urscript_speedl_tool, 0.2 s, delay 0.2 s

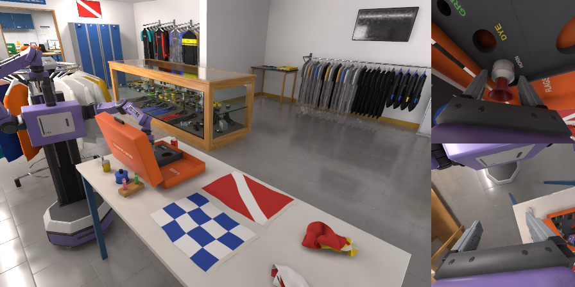R -994 335 1405, 0 100 0, 79 0 61, 94. L -413 690 1337, 3 94 -34, 100 0 9, 66. Base. Camera 776, 1 41 91, 100 -2 0

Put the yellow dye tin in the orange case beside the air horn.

speedl(in_tool([0.000, 0.000, 0.000, 0.00, 0.00, 0.00]), a=5) # right
rq_move(0) # right
speedl(in_tool([0.006, -0.024, -0.129, -0.01, 0.04, -0.09]), a=5) # left
rq_move(77) # left
set_base([0.000, 0.000, 0.00])
